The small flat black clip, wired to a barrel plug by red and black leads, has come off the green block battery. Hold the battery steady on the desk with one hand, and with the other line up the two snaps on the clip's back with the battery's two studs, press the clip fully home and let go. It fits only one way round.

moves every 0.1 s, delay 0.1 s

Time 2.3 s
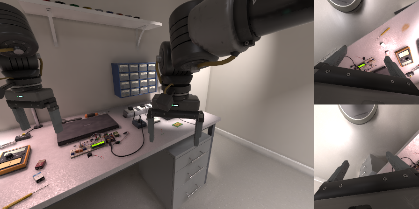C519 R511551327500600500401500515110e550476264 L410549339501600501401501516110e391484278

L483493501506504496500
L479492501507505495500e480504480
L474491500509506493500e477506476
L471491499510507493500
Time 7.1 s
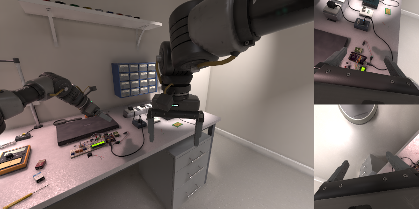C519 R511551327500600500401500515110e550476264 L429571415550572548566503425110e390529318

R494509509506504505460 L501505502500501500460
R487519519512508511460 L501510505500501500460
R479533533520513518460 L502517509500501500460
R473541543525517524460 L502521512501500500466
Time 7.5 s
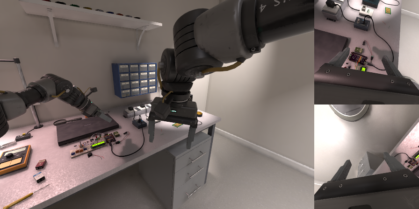C519 R507555331492599510403490521089e554477267 L429574417551572547565503425089e391530319

R468546547528518530460 L502525513501500500500
R467546547528518533462 L502525513501501500500
R467544546526516534500 L502524513
R468544546524514535500e514563561 L501524513501501500500
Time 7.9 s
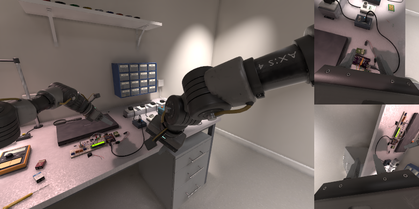C519 R495573349463579549422445531031e565485281 L430583421551572548565504424062e394535322

R468544545522512536500e514581565 L501525513
R470543544521510536500e512596561 L502525514
R472542542520508535500e507608552 L503523513501501500500
R475539539518506533500e504621540 L502521512
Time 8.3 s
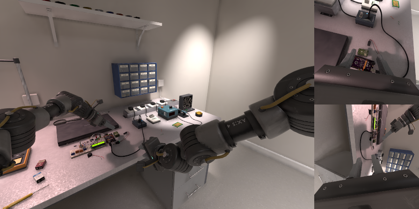C519 R482590367444539573462410519029e569514304 L431593427552571548564505423062e400542327

R482533533515505528500e495611524 L501518510
R487527527513504523500 L501514508
R491515516509502515500 L500508504
R495506506505500508500 L500503501
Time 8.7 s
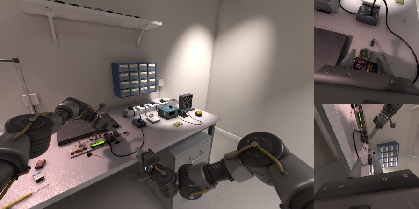C519 R475603379441504581496400503029e567554315 L431599430552571548563505423062e408548330

hold
L501499500
hold
hold
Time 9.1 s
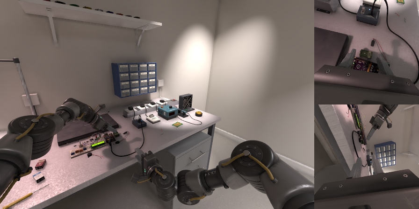C519 R474603380441500581500400500029e564561315 L431600431552571548564505423062e409549331

L502505501
L504509502
L505515504500501500500
L505516505
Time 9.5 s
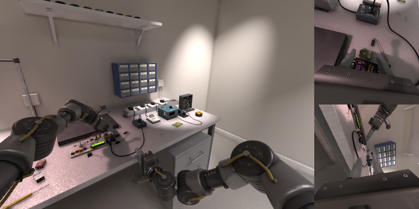C519 R474603380441500581500400500029e564561315 L432602431552571548563505423062e410550331

L505517505
L506514505
L504512504
L504509503
